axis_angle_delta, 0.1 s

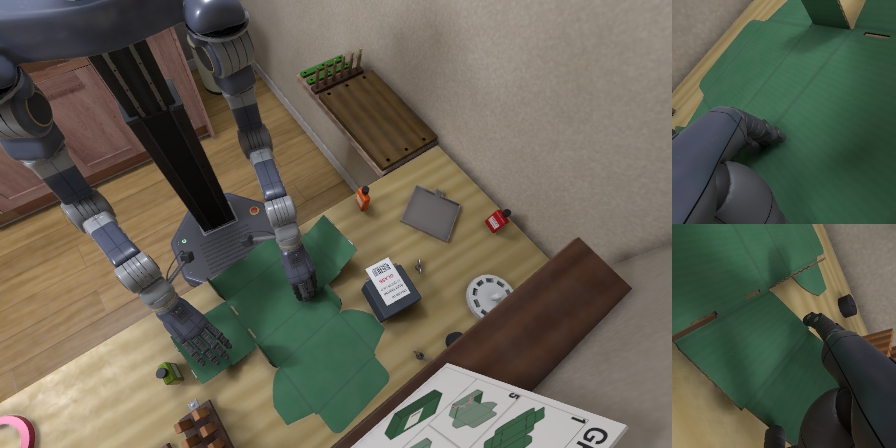R 517 -137 39, 14 -24 -96, 87 49 0, 96, tips 17 17 107, 27 143 96, 4 153 102, -18 145 98, -38 123 85. L 507 149 13, 3 0 -100, -99 13 -3, 96, tips 14 14 122, 20 -100 126, 3 -108 124, -12 -104 122, -28 -102 104. Base. Camera 755 65 953, -34 27 -90, 49 87 7

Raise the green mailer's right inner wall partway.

right position: -0.1 1.7 2.5; rotation: -0.72 -0.49 0.48 4.2; thumb: -0.1 0.5 -0.1; index: 0.0 0.0 0.1; middle: 0.0 0.0 0.1
left position: -0.7 0.0 -2.7; rotation: -0.05 0.98 -0.21 2.0; gripper: 8.8; thumb: 0.1 -2.0 0.5; index: 0.0 0.5 0.1; middle: 0.1 0.8 0.3; ring: 0.0 0.0 0.0; little: 0.0 -0.2 0.0
